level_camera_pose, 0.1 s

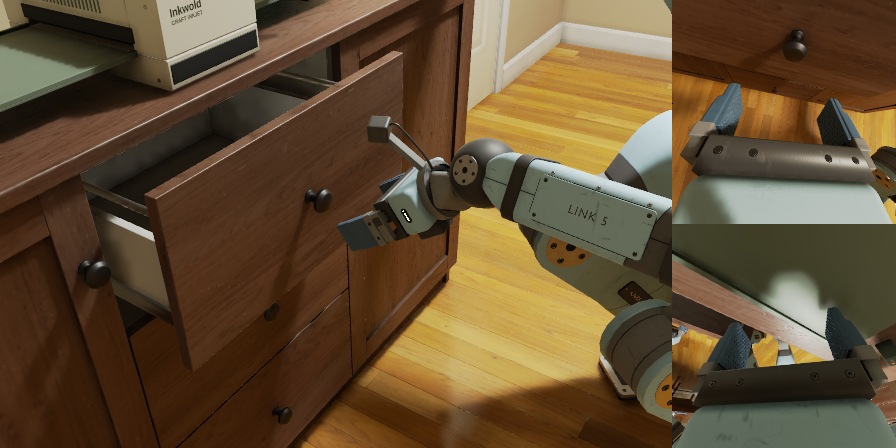R -76 255 1101, 0 100 0, -16 0 99, 94. L 28 474 730, -69 57 45, 54 -3 84, 94. Camera 1186, -2 56 83, 100 4 0
R481564525500600500484500599094 L507619432431557545554497584094

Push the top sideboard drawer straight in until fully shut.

L504620435430551550558499581094
